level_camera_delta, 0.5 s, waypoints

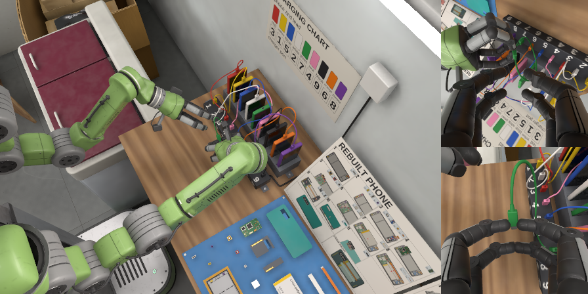R -14 1024 474, -28 81 52, 90 3 44, 7, tips 19 -12 130, 18 11 130, -18 6 130, -18 -5 130. L -66 938 521, 78 62 -9, -40 61 68, 24, tips 18 20 147, 18 -20 147, -18 -20 147, -18 19 147. Base. Camera 1172, -1 91 42, 100 2 0

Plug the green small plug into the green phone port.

R498493515509493500493t500503499i500495497m500496498r500504498 L502505501501501499501t500500500i500500500m500500500r500500500
